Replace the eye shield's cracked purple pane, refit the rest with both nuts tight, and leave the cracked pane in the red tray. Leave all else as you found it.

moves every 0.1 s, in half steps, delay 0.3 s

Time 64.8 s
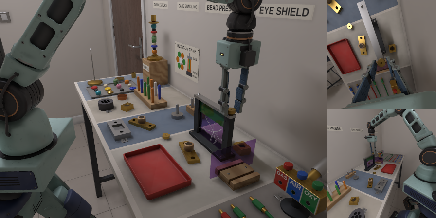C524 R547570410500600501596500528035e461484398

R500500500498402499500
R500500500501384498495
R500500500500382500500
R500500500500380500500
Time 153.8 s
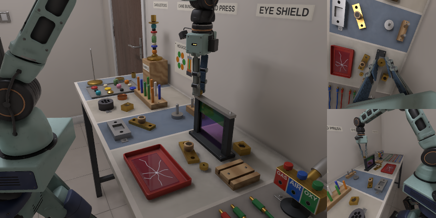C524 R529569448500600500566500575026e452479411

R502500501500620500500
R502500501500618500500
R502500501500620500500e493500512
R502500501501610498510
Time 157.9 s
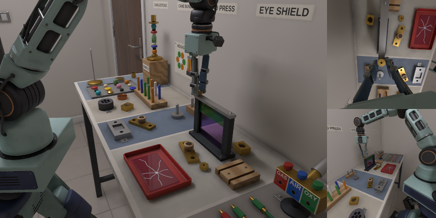C524 R529569448500600500426500433026e461484395

R500500500500618500500
R500500500500620500500
R500500500500618500500
R500500500500620500500
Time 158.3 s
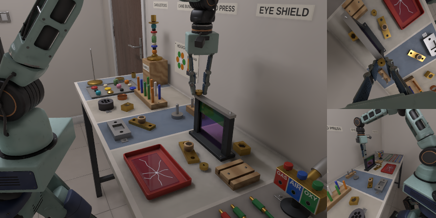C524 R529569448500600500400500505026e458481400

R500500500499620502500
R500500500499618502500e495498516
R499498502500620500500
R499498502500620500500
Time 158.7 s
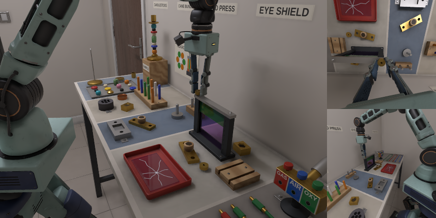C524 R529569448500600500442500582026e455479405

R499498502500618500500
R499498502500620500500
R500498503500620500500
R500498503500620500500
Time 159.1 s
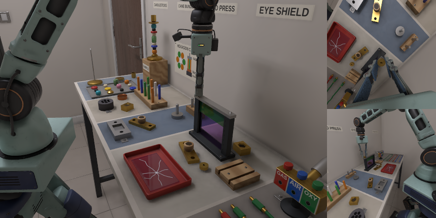C524 R529569448500600500527500596026e454479409

R500498503500620500500
R500498503500620500500
R500498503500620500500
R500498503500618500500
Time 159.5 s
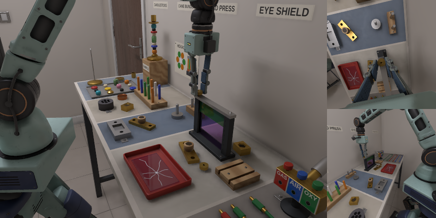C524 R529569448500600500592500539026e451478413

R500498503500618500500e494500513
R500498503500608500510
R500498503500566500509
R502498501498510499500
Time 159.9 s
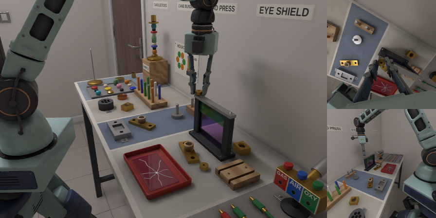C524 R529569448500600500588500452026e450478418

R501500498498448499500
R501500498500404500500
R500500500500384500500
R500500500500380500500
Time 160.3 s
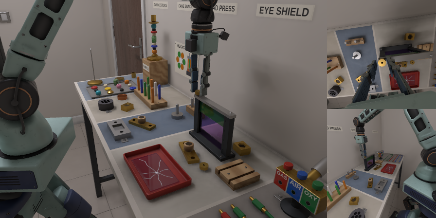C524 R529569448500600500556500417035e449478419

R500500500500378500500
R500500500500382500500
R500502500500382500500
R500502500500382500500
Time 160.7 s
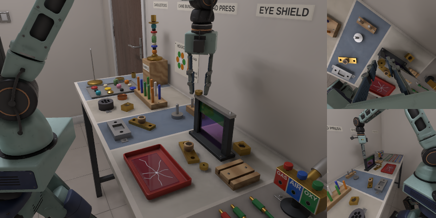C524 R529569448500600500598499482035e450478416

R500500500499380502500
R498500499499380502500
R500500500500380500500e513504474
R500500500500380500500
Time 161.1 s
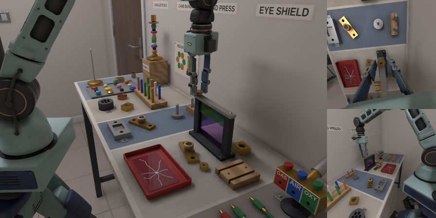C524 R529569448501600500576499565035e452478412

R501500498500382500500
R500500500500380500500
R500500500500380500500
R500500500500382500500
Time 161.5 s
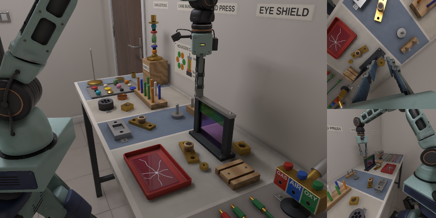C524 R529569448500600500496500600035e454479407

R500502500500382500500
R500500500500382500500
R500500500500382500500
R500500500500382500500e519514474
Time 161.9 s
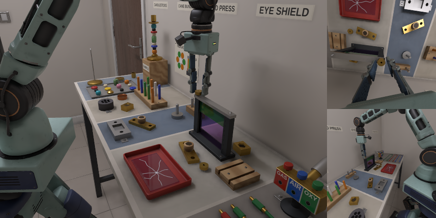C524 R529569448501600500419500559035e456480403

R500502500500380500500
R500500500500390500487
R499500502500434500500
R500500500500492500500
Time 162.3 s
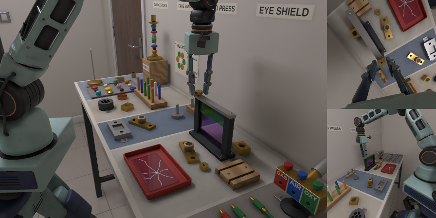C524 R529569448500600500403500474035e459482398

R500500500500552500500
R502500501500598500500
R502500501500618500500
R502500501500618500495
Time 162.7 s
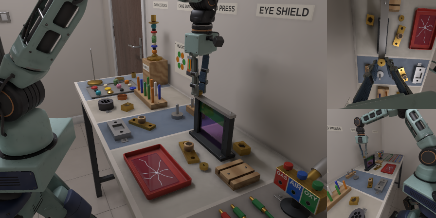C524 R529569448500600500426500432026e461484395

R502500501500618500500
R500500500500620500500
R500500500500620500500
R500500500499620502500
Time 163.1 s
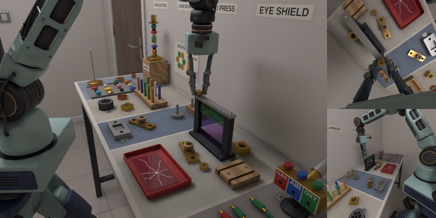C524 R529569448500600500400500505026e458481400

R500500500499620502500e495496516
R500500500500620500500
R499500502500618500500
R499500502500618500500
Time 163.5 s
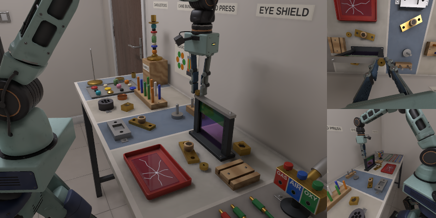C524 R529569448500600500442500581026e455480405

R499500502500618500500
R499500502500620500500
R500500503500622500500
R500500503500620500500
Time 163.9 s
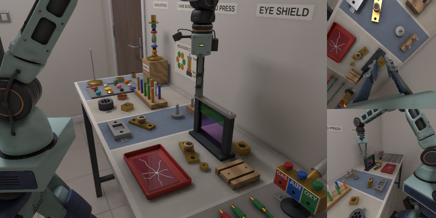C524 R529569448500600500527500596025e454479409

R500500503500618500500
R500500503500618500500
R500500503500620500500
R500500503500620500500
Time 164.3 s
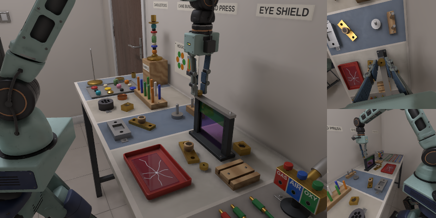C524 R529569448500600500592500539025e452478413

R500500503500620500500
R500498503500612500500e494502511
R502498501500570500500
R502498501500526500500
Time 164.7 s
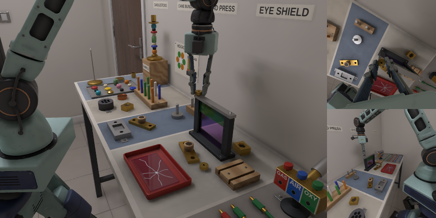C524 R529570448500600500588500452025e450478418

hold
hold
R502498501501494498510
R502498501501482498500
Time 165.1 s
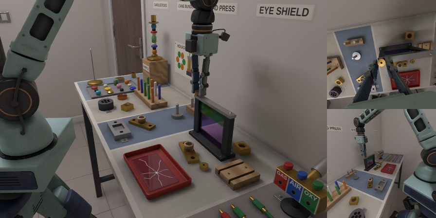C524 R529570448500600500551500414025e449479419

R502498501500446500500
R500502500498410499500
R500502500500392500500
R498500499500388500500
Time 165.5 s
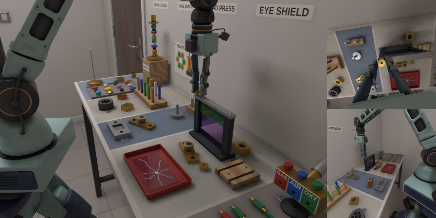C524 R529569448500600501555500417032e449478419

R501500498500390500500
R500500500500390500500
R500500500500390500500
R500500500500390500500
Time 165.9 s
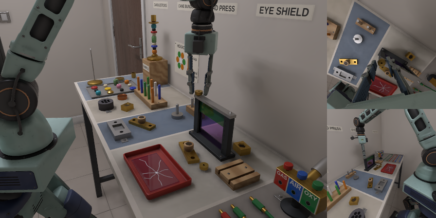C524 R529569448500600500597500477036e450478416

R500500500500390500500
R500500500500388500500
R500500500500388500500
R500500500500388500500
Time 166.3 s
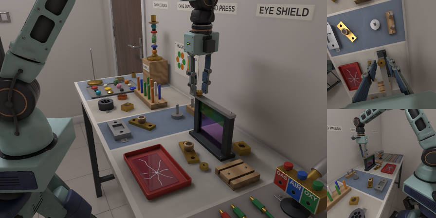C524 R529569448500600500583500555035e452478412

R500500500500390500500
R500500500500390500500e513504477
R500500500500390500500
R500500500500388500500
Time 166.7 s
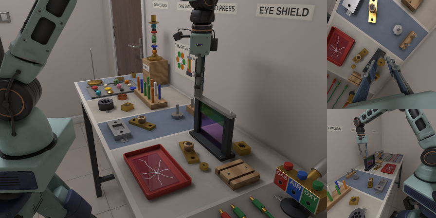C524 R529569448500600500515500599035e453479409

R500500500500388500500
R500500500500390500500
R500500500500390500500
R500500500500390500500
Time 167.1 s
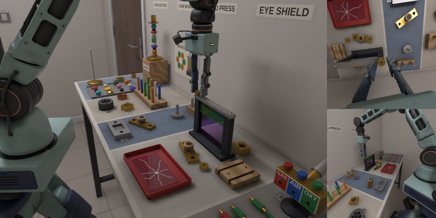C524 R529569448500600500437500577036e456480404

R500500500500390500500
R500500500500390500500e516512474
R500500500500390500500
R500502500500390500500
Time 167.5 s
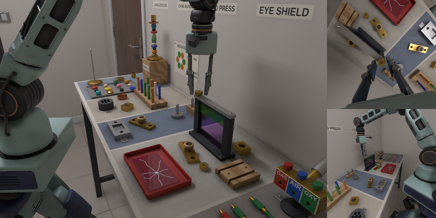C524 R529569448500600500400500505035e458481400

R500500500501388498500
R500500500500396500464
R500500500500440500500
R500502500500494500500
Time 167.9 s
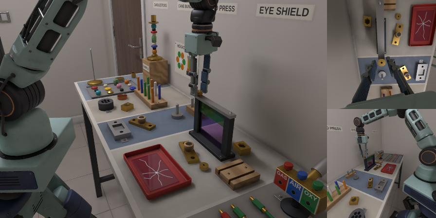C524 R529569448500600500429500430036e462484395

R502500501500554500500
R502500501500598500500
R500500503500616500500
R500500503500618500500
